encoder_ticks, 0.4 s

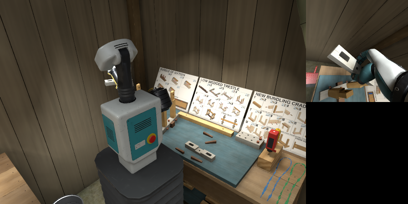R joints 60 7 71 -9 -89 9, 667 -341 334, 7 -11 -99, 95 -31 10, 34, tips 15 23 124, 23 71 125, 5 71 125, -10 43 56, -22 42 51. Torso joints 422. Base. Camera -707 410 960, 70 -54 -47, -64 -77 -7
2731,2132,2852,1947,1036,2145,34,15,23,124,23,71,125,5,71,125,-10,43,56,-22,42,51,422,0,0,2048

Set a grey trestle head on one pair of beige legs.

2706,2305,2916,2281,955,1835,19,17,59,110,21,52,119,5,52,118,-10,43,56,-21,41,52,422,0,0,2048
